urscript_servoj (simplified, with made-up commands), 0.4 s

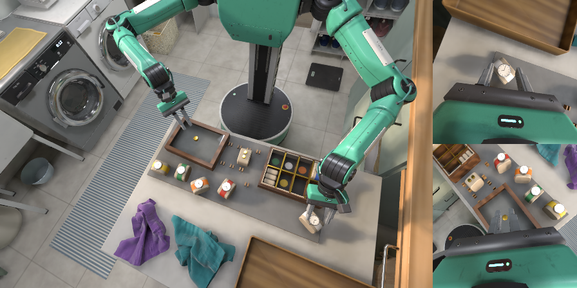R joints 79 47 -80 108 -98 57 2, 628 -111 197, 32 51 -80, 85 -53 0, 18. L joints 57 50 -54 81 -132 67 37, 767 440 109, 55 10 -83, 18 -98 0, 50. Torso joints 593. Camera 945 240 884, -36 -27 -89, -39 91 -12
right: servoj([1.3745, 0.8152, -1.3929, 1.8765, -1.7153, 0.9911, 0.0336])
right: rq_move(214)
left: servoj([0.9887, 0.8741, -0.9384, 1.4148, -2.3027, 1.1702, 0.6372])
left: rq_move(140)
set_torso([0.593])

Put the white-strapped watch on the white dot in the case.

left: servoj([0.9896, 0.8630, -0.9399, 1.3884, -2.2933, 1.1505, 0.6070])
